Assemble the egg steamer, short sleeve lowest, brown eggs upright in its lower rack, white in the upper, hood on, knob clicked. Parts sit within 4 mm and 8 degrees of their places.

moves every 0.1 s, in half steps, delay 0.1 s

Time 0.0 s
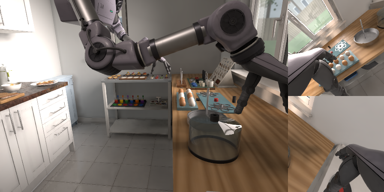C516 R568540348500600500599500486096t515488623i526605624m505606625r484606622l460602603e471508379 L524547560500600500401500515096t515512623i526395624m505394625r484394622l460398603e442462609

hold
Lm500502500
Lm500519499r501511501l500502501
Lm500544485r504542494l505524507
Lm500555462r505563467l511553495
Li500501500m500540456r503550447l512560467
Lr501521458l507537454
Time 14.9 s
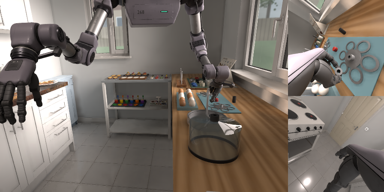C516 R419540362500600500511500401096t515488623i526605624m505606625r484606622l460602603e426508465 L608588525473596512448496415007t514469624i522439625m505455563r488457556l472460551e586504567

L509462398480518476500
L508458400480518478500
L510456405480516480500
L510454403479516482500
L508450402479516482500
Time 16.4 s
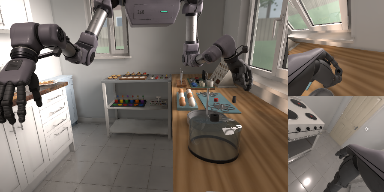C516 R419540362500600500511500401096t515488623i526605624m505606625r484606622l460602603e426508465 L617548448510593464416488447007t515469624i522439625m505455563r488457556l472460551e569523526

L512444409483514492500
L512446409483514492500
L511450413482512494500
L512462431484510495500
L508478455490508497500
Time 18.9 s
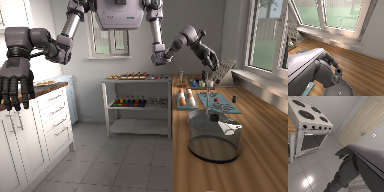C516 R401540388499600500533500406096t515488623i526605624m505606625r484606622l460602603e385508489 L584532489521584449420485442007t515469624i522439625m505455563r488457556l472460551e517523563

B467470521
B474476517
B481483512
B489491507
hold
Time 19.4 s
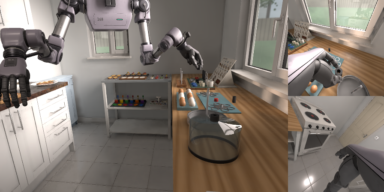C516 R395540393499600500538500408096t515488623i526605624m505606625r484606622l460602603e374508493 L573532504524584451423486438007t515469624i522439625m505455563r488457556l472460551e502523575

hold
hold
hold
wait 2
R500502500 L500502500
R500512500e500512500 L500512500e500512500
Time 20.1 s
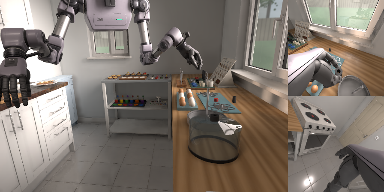C516 R396540393500600500538500408096t515488623i526605624m505606625r484606622l460602603e374508493 L573532504524584451423486438007t515469624i522439625m505455563r488457556l472460551e502523575

R500526500e500526500 L500526500e500526500
R500540502e500538500 L500538500e500538500
R500550500e502544502 L500550500e498542502
R500554500e502546502 L500554500e498544504
R500546500e500544500 L500548500e498544502
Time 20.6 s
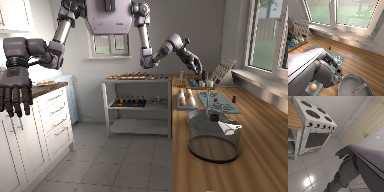C516 R396550393500600500538500408096t515488623i526605624m505606625r484606622l460602603e374517493 L573542504524584451423486438007t515469624i522439625m505455563r488457556l472460551e502532575

R500542500e500544500 L500542500e500544500
R500542500e500544500 L500542500e500544500
R500544500e500544500 L500544500e500544500
R500544500e500544500 L500542500e500544500
R500542500e500542500 L500540500e500542500
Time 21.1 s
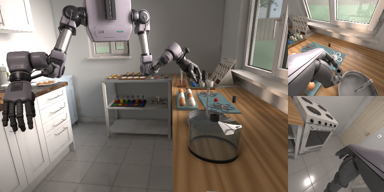C516 R396562393500600500538500408096t515488623i526605624m505606625r484606622l460602603e374528493 L573554504524584451423486438007t515469624i522439625m505455563r488457556l472460551e502543576

R500542500e500542500 L500542500e500542500
R500538500e500540500 L500540500t507478492e500540500
R500538500e500540500 L500540500e500542500
R500534500e498540498 L500532500e502542496
R500522500e498532498 L500520500e503534494
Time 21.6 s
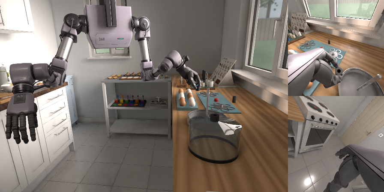C516 R396572393500600500538500408096t515488623i526605624m505606625r484606622l460602603e374539493 L573564504524584451423486438007t517469624i522439625m505455563r488457556l472460551e502554575

hold
hold
Lt503477492
hold
hold
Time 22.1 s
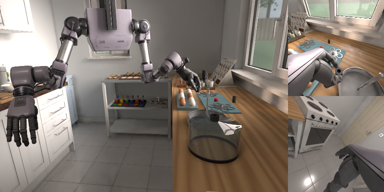C516 R396573393500600500538500408096t515488623i526605624m505606625r484606622l460602603e374541493 L573565504524584451423486438007t516469624i522439625m505455563r488457556l472460551e502556575

L503494488
L504482474
L510466453
L514450435
L517442423
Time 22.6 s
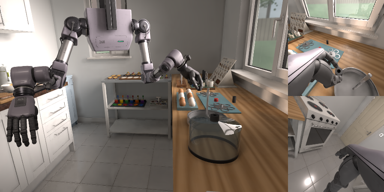C516 R396573393500600500538500408096t515488623i526605624m505606625r484606622l460602603e374541493 L575558495524584451423486438007t516469624i522439625m505455563r488457556l472460551e504554563

L515440423
L512444433
L511454445
L507480460
L506502474
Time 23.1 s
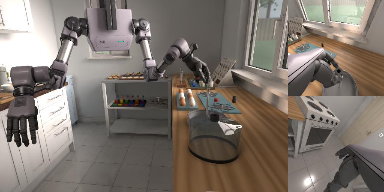C516 R396573393500600500538500408096t515488623i526605624m505606625r484606622l460602603e374541493 L578546479524584451423486438007t516469624i522439625m505455563r488457556l472460551e508546544

L503518488
L500526496
L500520500
hold
hold
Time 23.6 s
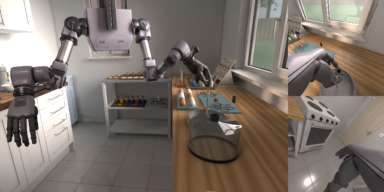C516 R396573393500600500538500408096t515488623i526605624m505606625r484606622l460602603e374541493 L578550478524584451423486438007t516469624i522439625m505455563r488457556l472460551e508547544

hold
L500502502
L502504502502500498500
L504508502504502496500
L504510502504502496500
L502512502504500498500
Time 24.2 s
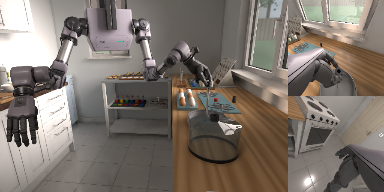C516 R396573393500600500538500408096t515488623i526605624m505606625r484606622l460602603e374541493 L579551478525584452422488438007t516469624i522439625m505455563r488457556l472460551e507547545

L502512500
L500512500
L500512500t503478492
L500510500
L500504500
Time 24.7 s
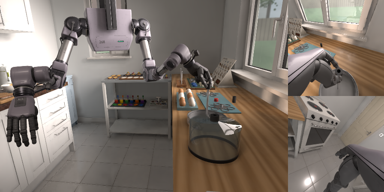C516 R396573393500600500538500408096t515488623i526605624m505606625r484606622l460602603e374541493 L579554478526585453422489438007t515469624i522439625m505455563r488457556l472460551e507548546

hold
hold
L500502500
L500514500
L500532500
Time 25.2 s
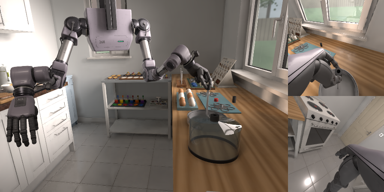C516 R396573393500600500538500408096t515488623i526605624m505606625r484606622l460602603e374541493 L579556478526585453422489438007t514469624i522439625m505455563r488457556l472460551e507548546

L500556502
L500574502
L500582500
L500586500t506477492
L500586500
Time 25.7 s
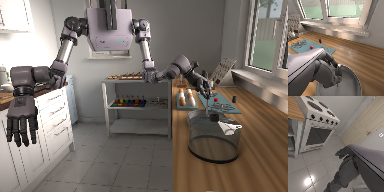C516 R396573393500600500538500408096t515488623i526605624m505606625r484606622l460602603e374541493 L579572478525585453422489438007t514469624i522439625m505455563r488457556l472460551e505550552

L500584502
L500584502
L500580500
L500570500
L500550500
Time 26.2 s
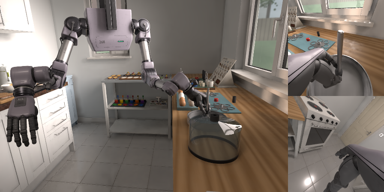C516 R396573393500600500538500408096t515488623i526605624m505606625r484606622l460602603e374541493 L579594478525585454423489438007t515469624i522439625m505455563r488457556l472460551e504551554

L500536500
L500526500t504483495i498517494
L500512500t501494498i499506498
L500504500t500501500i500499500
hold
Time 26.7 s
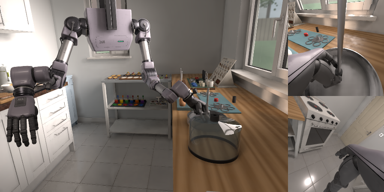C516 R396573393500600500538500408096t515488623i526605624m505606625r484606622l460602603e374541493 L579601478525585453423489438008t514470624i522438626m505455563r488457556l472460551e505551554

L500500500t500501500
Li500500499
Lt500503500i500498500
Lt501506500i501493500m500501503r500501503l500501502
Lt501509500i501491500m500501507r500501505l500501504
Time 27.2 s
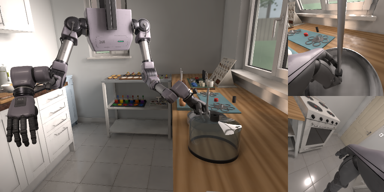C516 R396573393500600500538500408096t515488623i526605624m505606625r484606622l460602603e374541493 L579601478525585453423489438013t514473624i522436625m505455563r488457556l472460551e505551554

Lt501506500m500502507r500501505l500501504
Lm500500506r500501505l500501505
Lm500500504r500501504l500501504
Lm500499503r500501504l500501503
Lm500500502
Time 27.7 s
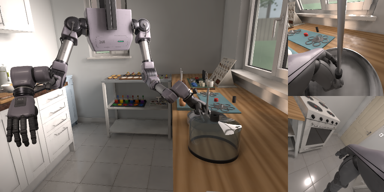C516 R396573393500600500538500408096t515488623i526605624m505606625r484606622l460602603e374541493 L579601478525585453423489438023t515480624i523427625m505457573r489459564l473462558e505551554

Ll500500501
hold
hold
L496486506
L491472515
L488460527
